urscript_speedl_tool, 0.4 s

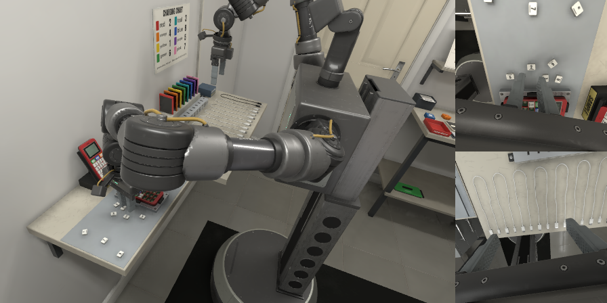R 12 368 992, 0 100 0, 23 0 97, 110. L -209 597 505, 0 100 0, -84 0 54, 20. Base. Camera 645, 8 59 80, 99 -14 0

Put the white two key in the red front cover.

speedl(in_tool([0.000, 0.000, 0.000, 0.00, 0.00, 0.00]), a=5) # right
rq_move(0) # right
speedl(in_tool([0.020, -0.002, 0.040, 0.01, 0.01, -0.50]), a=5) # left
rq_move(208) # left
set_base([0.000, 0.000, 0.000])
